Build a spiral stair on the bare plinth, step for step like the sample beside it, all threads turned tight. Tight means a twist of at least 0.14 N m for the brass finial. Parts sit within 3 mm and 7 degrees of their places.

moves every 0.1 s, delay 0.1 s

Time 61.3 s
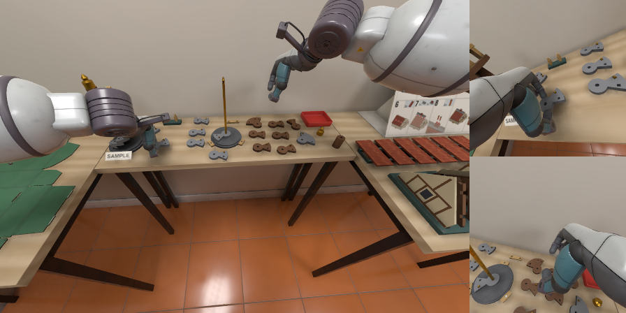C548 R529565383468595504508499600027t525525633i525591635m509555593e640529292 L426601355499600503546503411018t523468633i525416635m509444579e345521270

L509500501500482501500
L508500501499482501500
L508500501499481501500
L509501500499481500500e522496526
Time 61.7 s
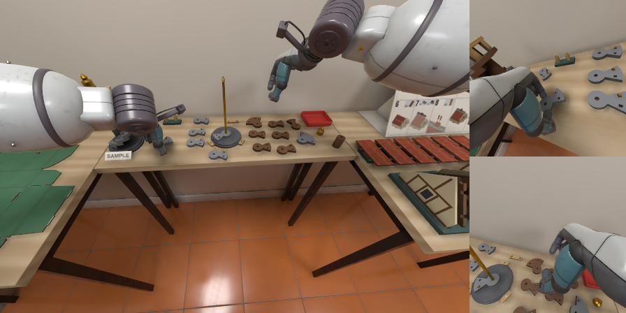C548 R529565383468595504508499600027t525525633i525591635m509555593e640529292 L429601355499600502568502427018t523468633i525416635m509444578e352521281

L510500501499482500500e521496524
L509499501499482501500
L509500501500481501500
L509502500500481500500e519502520
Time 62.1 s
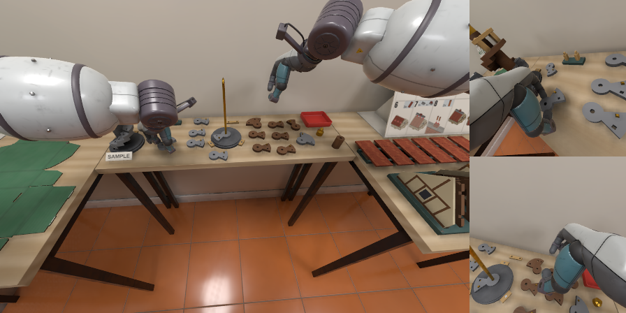C548 R529566384468595504508499600027t525525633i525591635m509555593e640529292 L433602356499600501585502448018t523468633i525416635m509444578e360522290

L509501501499482500500e520493519
L509500501499482500500e523486519
L509499501499482501500e523483518
L508499501500482501500e523482517
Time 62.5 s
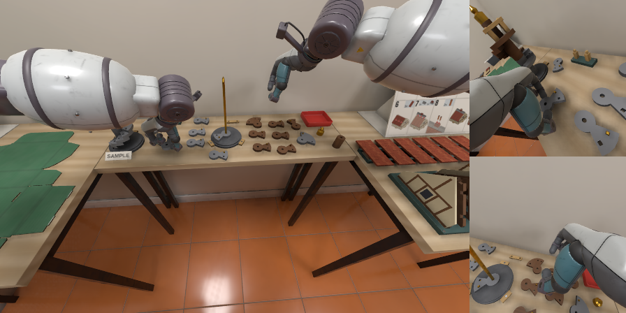C548 R529565384468595503508499600027t525525633i525591635m509555593e640529292 L437602356499600501596501473018t523468633i525416635m509444578e369517297

L507502500500483500500e523483514
L507505501500486500500e519488512
L505511500499490500500e515496510
L502512500499494500500e510500507
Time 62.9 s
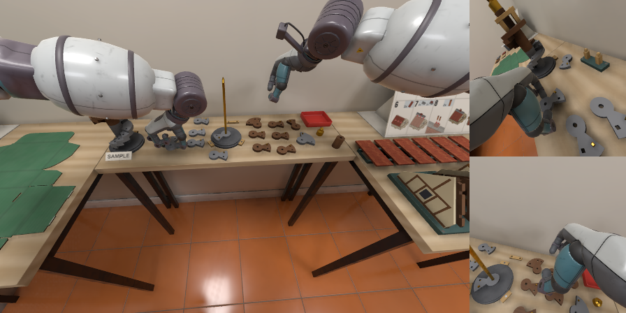C548 R529565384468595504508499600027t525525633i525591635m509555593e640529292 L440603356498600501600502496018t523468633i525416635m509444578e377513303

L500511500
L500506500
L500504500
hold
